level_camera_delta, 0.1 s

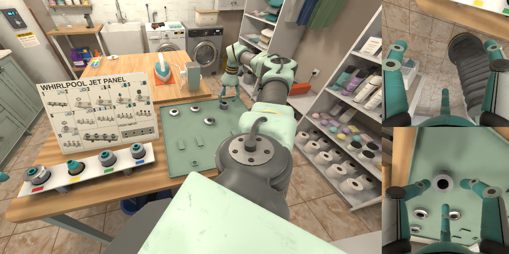R 199 479 707, -1 100 0, 16 0 -99, 63, tips 0 -39 146, 34 20 147, -34 20 147. L -440 296 75, 0 100 0, 51 0 86, 142, tips 0 82 147, 71 -41 147, -71 -41 147. Base. Head -59 45. Camera 557, 0 71 70, 100 0 0

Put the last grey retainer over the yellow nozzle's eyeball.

R501500501500500500500t500500500i500500500m501501500 L500500500 B500500500
